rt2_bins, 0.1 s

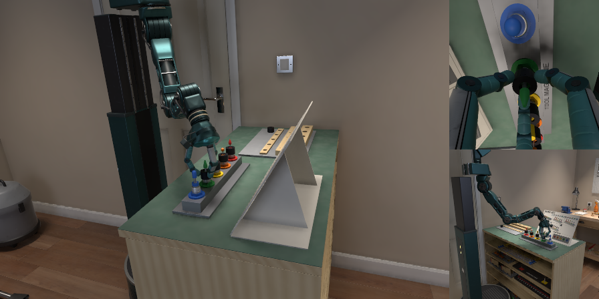R 456 -360 949, 0 0 -100, -83 56 0, 32, tips 0 -24 152, 22 13 152, -21 12 152. Base. Camera 905 -1141 1332, -41 85 -33, 91 42 -7

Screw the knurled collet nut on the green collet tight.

0 129 128 128 128 128 170 194 128 127 128 130 129 128 126 128 128 128 128 128
